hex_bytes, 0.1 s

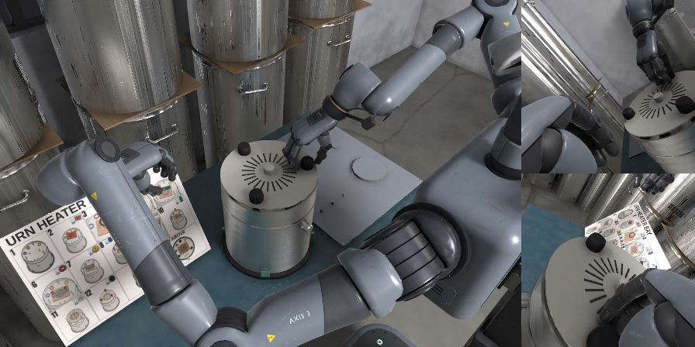R 114 708 755, 1 100 0, -98 1 -22, 37, tips 16 20 123, 26 74 125, 6 73 125, -13 41 63. L -196 618 599, 18 94 30, -49 35 -80, 20, tips 17 -29 123, 25 -65 125, 6 -65 124, -14 -66 121. Base. Camera 991, 0 70 71, 100 0 0

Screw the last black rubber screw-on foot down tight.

7F580A7FF80E7E865E9DE800800800800800800800800800800800800800800800800800800CA7800800800800800800800800800800800800800800800
